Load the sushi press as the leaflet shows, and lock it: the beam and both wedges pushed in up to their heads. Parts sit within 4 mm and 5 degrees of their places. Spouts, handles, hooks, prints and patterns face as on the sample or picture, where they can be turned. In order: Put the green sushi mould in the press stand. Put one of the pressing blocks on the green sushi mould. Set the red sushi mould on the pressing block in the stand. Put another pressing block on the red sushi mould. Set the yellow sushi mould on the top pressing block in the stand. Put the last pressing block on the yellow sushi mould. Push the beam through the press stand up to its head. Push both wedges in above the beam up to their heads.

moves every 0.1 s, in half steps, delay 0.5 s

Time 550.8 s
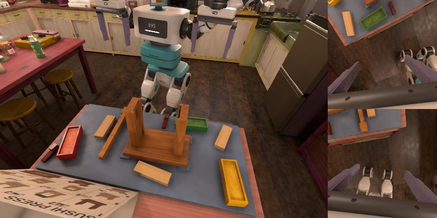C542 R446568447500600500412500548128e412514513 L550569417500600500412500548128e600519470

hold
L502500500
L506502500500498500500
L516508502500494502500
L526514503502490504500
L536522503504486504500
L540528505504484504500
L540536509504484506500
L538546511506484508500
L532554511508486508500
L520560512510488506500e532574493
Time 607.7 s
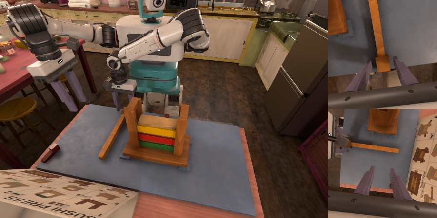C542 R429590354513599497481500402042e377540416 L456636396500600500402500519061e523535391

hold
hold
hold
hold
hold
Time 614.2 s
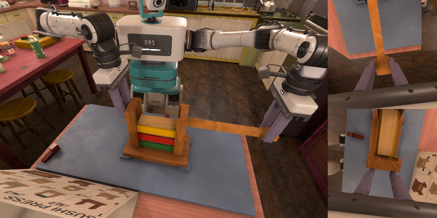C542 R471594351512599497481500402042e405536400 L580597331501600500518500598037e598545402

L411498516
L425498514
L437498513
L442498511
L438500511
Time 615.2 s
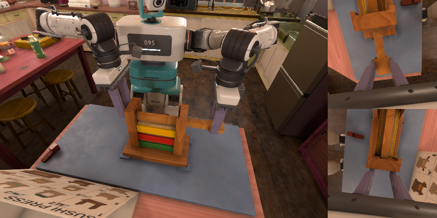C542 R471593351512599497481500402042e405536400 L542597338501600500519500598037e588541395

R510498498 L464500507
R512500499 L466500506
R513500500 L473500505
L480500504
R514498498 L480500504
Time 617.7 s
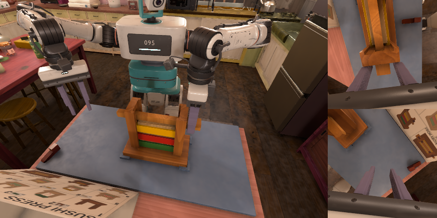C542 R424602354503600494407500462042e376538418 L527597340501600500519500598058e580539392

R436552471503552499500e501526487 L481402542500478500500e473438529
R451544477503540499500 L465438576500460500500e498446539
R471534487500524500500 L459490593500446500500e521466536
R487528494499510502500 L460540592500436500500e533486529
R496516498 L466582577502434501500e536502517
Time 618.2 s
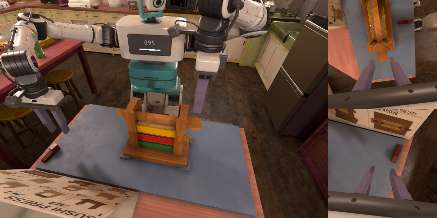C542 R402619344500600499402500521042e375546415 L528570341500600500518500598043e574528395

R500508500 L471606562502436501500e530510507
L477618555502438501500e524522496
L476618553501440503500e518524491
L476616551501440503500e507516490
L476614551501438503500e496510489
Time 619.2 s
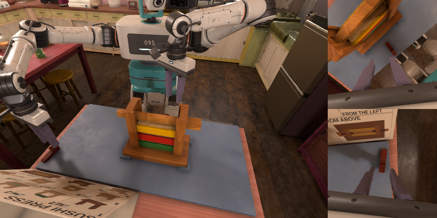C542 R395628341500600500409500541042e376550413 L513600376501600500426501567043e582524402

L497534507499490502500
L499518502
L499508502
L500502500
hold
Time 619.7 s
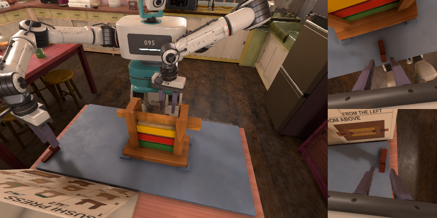C542 R395628341500600500409500541042e376550413 L508625386501600500404501529043e575525398

hold
hold
hold
hold
L499500497
hold
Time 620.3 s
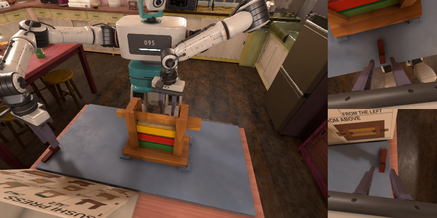C542 R395628341500600500409500541042e376550413 L508628387500600500404500527043e574527396

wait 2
R500512500 L501510503
R501526498 L500522504
R501536498 L501534503
R501538498 L500540500e484512486
R500532500 L500534500e485508489
R500522500 L500522500
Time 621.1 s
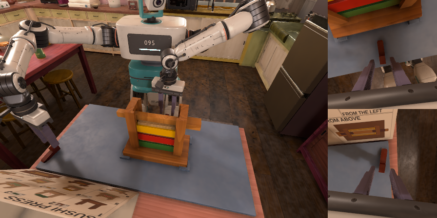C542 R395628341500600500409500541042e376550413 L507628386500600500404500527043e574527396

R500512500 L500512500
R500504500500500500466 L500506500500500500465
R500502500 L500502500
hold
hold
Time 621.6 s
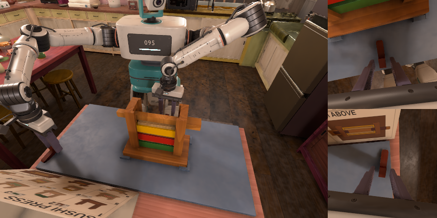C542 R395637341500600500409500541042e376554412 L508637387500600500404500527043e571530393

hold
hold
R500496500 L500496500
R500484500 L500484500
R504466502500496500500 L504468500500502500500
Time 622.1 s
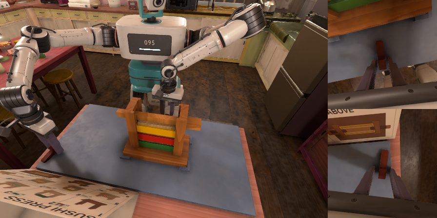C542 R395638341500600500409500541036e376554412 L507638387500600500404500527020e571531392

R515440505500484500500 L520442494501512498500
R531422505500470500500e506464507 L538424485501526498500
R544420509500458500500e510464502 L560418475502538501500
R554428512500448500500e513466500 L575420471502548501500
R559432512500446500500 L581422469500554500500
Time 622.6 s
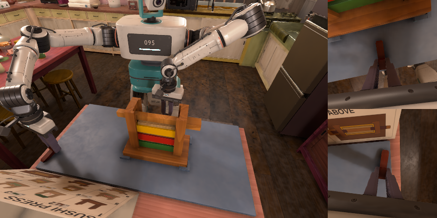C542 R395637341500600500409500541018e376554412 L507637387500600500404500527018e571530393

R559432512503446499500 L583422468499556497500
R558432513503446499500 L584424466499556497500e553512547
R556432513500444500500 L582424465499556497500
R556432513500444500500 L582424465499554497500
R559432512502446501500e529472494 L574432459499554497500
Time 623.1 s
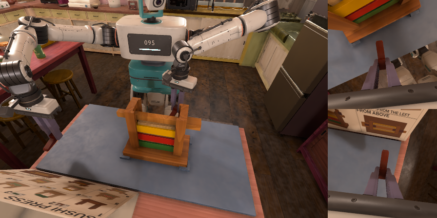C542 R404619343500600499401500511018e377546413 L520618382499600500415499552018e589529404

R559432512502446501500e535468492 L541460431499554497500
R559436512500446500500e535472492 L501486403499554497500
R563458512501446498500e534482489 L475500392499554497500
R573484514501446498500e534490485 L468502393498550499500
R580504517500444500500 L470502409498542499500
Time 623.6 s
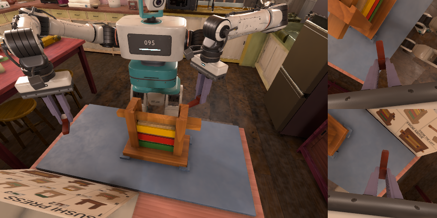C542 R420600346500600499408500460018e383539412 L542597373499600500452500588018e605533416

R582518518500446500500 L476504429496534498500
R572522516500454500500 L483502450496524500500
R560518513500462500500 L490502469497514501500
R542512509501472498500 L493502486498506499500
R526508505501484498500 L496500494e492494498
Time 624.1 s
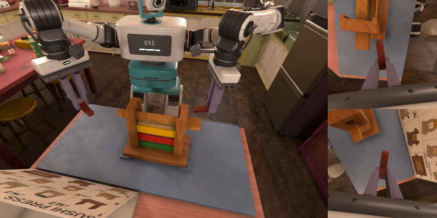C542 R439587350500600500445500417018e394532408 L543591347499600502503498600018e590533401

R512502503500492500500 L497500497500502500500e496494500
R506500501500496500500
hold
R500502500
hold
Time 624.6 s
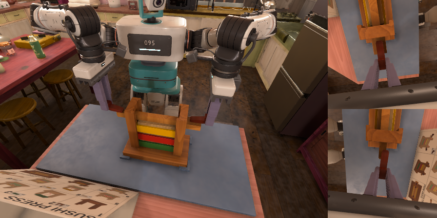C542 R455591354500600500477500403018e400534403 L540591338500600500519500598018e585534397

hold
R504500500 L497500501500498500500
R506500501499498497500 L495500502
R511502501 L492500503
R512502497501500498500 L488500503
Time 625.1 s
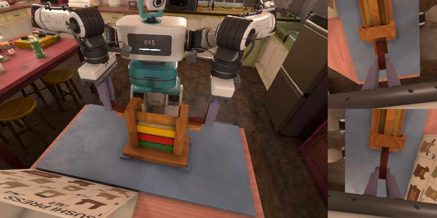C542 R457591354500600500481500402018e401534403 L540591338500600500520500598018e584533397

R522502495e522494495 L480502506
R529504494 L472504507
R534502494 L466504506
R546502491 L452504509
R551502490 L447504511
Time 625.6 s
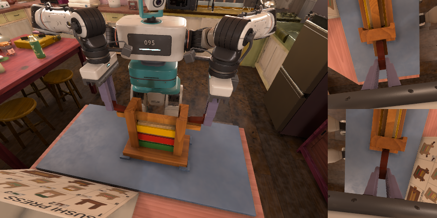C542 R458592354501600500482500402018e401535403 L538591338500600500519500598018e584533397

R548502491 L449506510
R544504492497500492500 L455506508501502507500e485494495
R538504493 L462504507502502510500
R531502495498498490500 L468504507
hold
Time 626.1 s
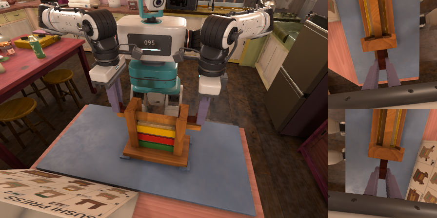C542 R465592353499600501481501402018e408534401 L532591340502600500518500598018e581533396

R521500497 L473502505
hold
hold
R524500496 L471502504503502508500
L469502505
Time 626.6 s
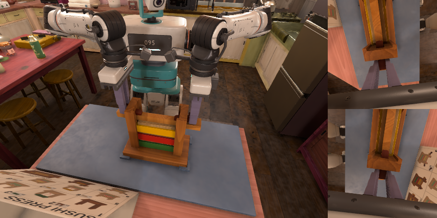C542 R470592352500600500481501402018e413535399 L527592340501600500518500598018e578532395

R527500495 L469502505502502510500
R529500496 L468502507
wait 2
R530500496 L469500505
L466500506501502512500
hold
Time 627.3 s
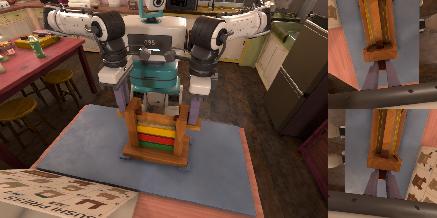C542 R470592351500600501481501402018e413535399 L527592341500600500518500598018e578532394

hold
hold
R523500498498500495500 L473500505501502507500
R516500499497500497500 L483500503502502505500
R511500501499500497500 L490500502501500503500
R506500501498500499500 L495500502
R504500502500500500500 L497500501500500500500
R502500501500500500521 L497502501500500500521
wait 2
L500500500
hold
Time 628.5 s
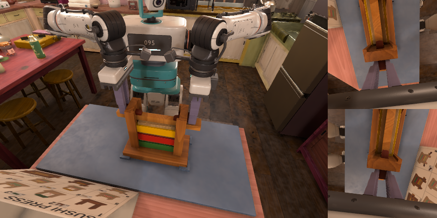C542 R470592351500600500481500402018e413535399 L527592341500600500517500598018e578532395

hold
R497498501 L503498499
R488490501 L512490499
R477476507500500500540 L523478498500500500540
R459460523500500500540e463476523 L547460504500500500540
R445448538500500500540e446470535 L566448515500500500540
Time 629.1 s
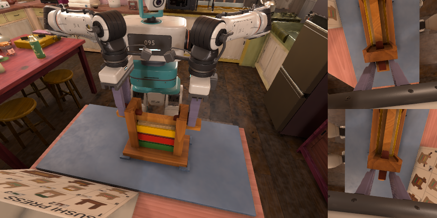C542 R470592352500600500481500402039e413535399 L527592341500600500517500598039e578532394

R444450549500500500529e441474537 L570448526500500500540
R452460551 L562460529500500500540
R467474538 L545474523500500500522
R481484522 L526486514
R490492511 L513492506501500498500e502490510
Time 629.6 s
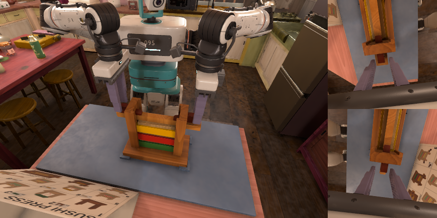C542 R465587354500600500481500402051e408532401 L532588340500600500517500598039e581531396

R496498505 L505496503e497492505
L502498501
R500500500
hold
hold
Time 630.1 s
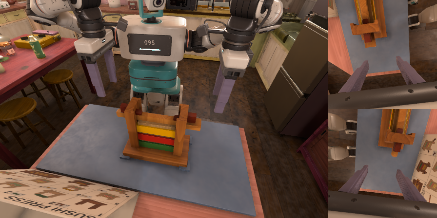C542 R454578364500600499481500402080e396528409 L546578347499600500517500598079e591530404

hold
hold
hold
hold
R501500498
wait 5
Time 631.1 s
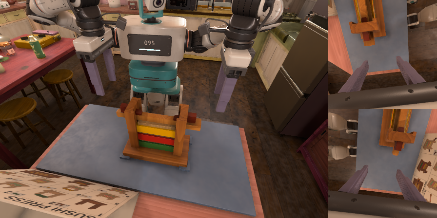C542 R454577365500600500481500402080e396528409 L547577347500600500517500598080e591529405

hold
hold
hold
hold
hold
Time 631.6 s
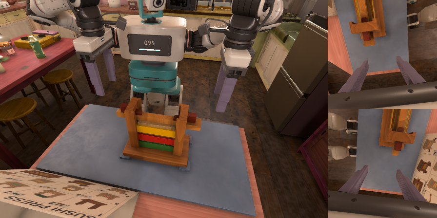C542 R454577365500600500481500402080e396528409 L547577347500600500517500598080e591529405

hold
hold
hold
hold
hold
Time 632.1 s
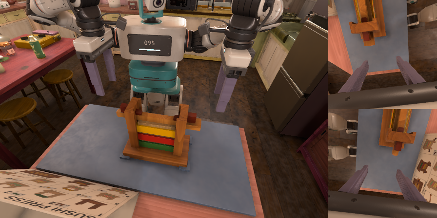C542 R454577365500600500481500402080e396528409 L547577347500600500517500598080e591529405

done
